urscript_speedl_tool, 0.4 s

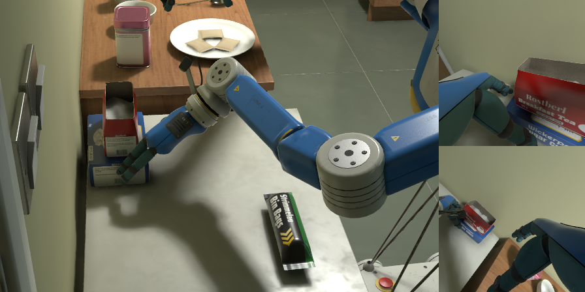R -25 600 1305, 0 100 0, -99 0 -17, 96, tips 15 -12 123, 21 106 124, 4 106 125. L -121 812 1087, -49 82 30, 53 0 85, 94, tips 18 6 124, 21 -100 126, 4 -106 125. Camera 862, 2 58 81, 100 -3 0

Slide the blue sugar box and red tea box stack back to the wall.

speedl(in_tool([0.000, 0.000, 0.000, 0.00, 0.00, 0.00]), a=5) # right
rq_move(0) # right
set_thumb([0.000, 0.000, 0.000]) # right
set_index([0.000, 0.000, 0.000]) # right
set_middle([0.000, 0.000, 0.000]) # right
speedl(in_tool([-0.056, 0.000, -0.189, 0.00, 0.00, 0.00]), a=5) # left
rq_move(0) # left
set_thumb([-0.006, 0.011, -0.002]) # left
set_index([0.000, -0.002, -0.001]) # left
set_middle([0.000, 0.000, 0.000]) # left
